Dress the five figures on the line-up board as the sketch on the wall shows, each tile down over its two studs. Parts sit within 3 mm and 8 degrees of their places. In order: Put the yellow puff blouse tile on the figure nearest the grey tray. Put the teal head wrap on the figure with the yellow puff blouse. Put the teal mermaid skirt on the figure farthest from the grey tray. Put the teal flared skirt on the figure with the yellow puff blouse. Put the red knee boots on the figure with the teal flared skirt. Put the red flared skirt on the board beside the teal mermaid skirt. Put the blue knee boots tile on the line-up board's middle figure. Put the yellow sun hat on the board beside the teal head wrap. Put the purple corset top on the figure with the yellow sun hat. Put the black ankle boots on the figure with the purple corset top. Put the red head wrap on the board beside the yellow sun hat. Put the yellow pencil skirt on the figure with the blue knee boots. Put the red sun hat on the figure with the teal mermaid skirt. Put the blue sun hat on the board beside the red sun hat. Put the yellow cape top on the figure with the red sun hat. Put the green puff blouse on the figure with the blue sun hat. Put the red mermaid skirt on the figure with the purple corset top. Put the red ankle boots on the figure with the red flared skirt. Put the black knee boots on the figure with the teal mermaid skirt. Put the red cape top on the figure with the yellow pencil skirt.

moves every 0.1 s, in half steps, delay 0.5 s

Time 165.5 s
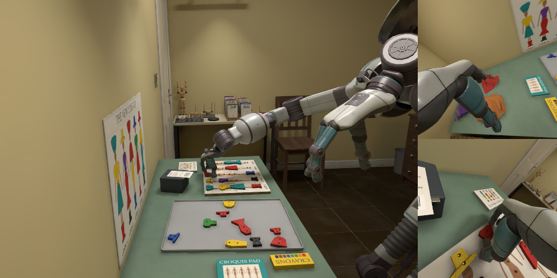C515 R495659643498600502450497587025t524527633i525591635m509555579e612576664 L568562411497600499593503536119t522514652i530370654m506370654e677533343

Ri499505503
R500502500t500498502i499505503
R500490500
R500474494499498498500t500504498i499502500m500499514
R502458482499492498500t500503498i500498498
R507456453500478500500t501505498i501494498m500500508e507476513
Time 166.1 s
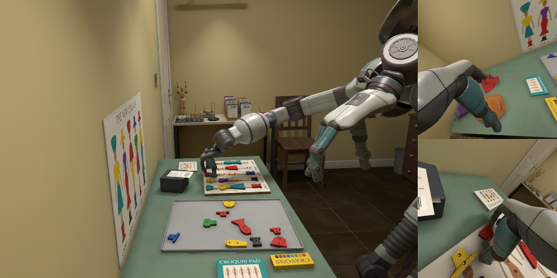C515 R495658643498600503450497587030t524523635i525592637m509555579e612576664 L568562410497600499593503536119t522514652i530370654m506370654e677533343

R512468419500462500500t500499499i500498498m500501503e508480512
R515482395500452500500t500502499i501497498e507488508
R518494383499446498500t500499501i500500499e506498504
R517500381499444498500t500502500i500497499m500500497e503500501
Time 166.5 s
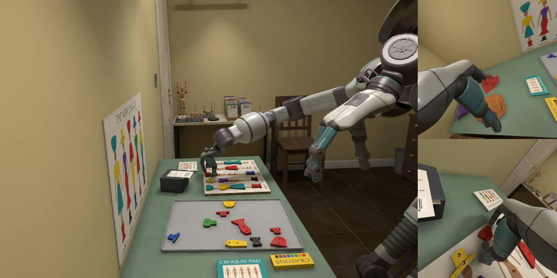C515 R495656642499600502450497587032t524522636i524596639m509554582e613575665 L567562411497600499593503536119t522514652i530370654m506370654e677533343

R516502379498444501500t500500499i500499499m499500500e499502498
R516500378498444501500t500501499m500500501e494504496
R518502377497444499500m500500502e488506491
R518500377497444499500e485506488
